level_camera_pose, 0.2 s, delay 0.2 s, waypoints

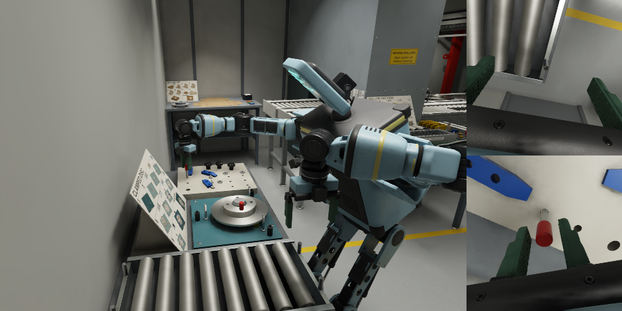R -246 555 1378, 0 100 1, 76 0 -65, 34. L 200 423 662, 0 100 0, 98 0 18, 110. Base. Camera 622, 0 34 94, 100 1 0
R439639594500600501576500435034 L550606416500600500598500518110 B500500500

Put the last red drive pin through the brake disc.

R439638594500600500576500435007 L550606416501600500598499518110
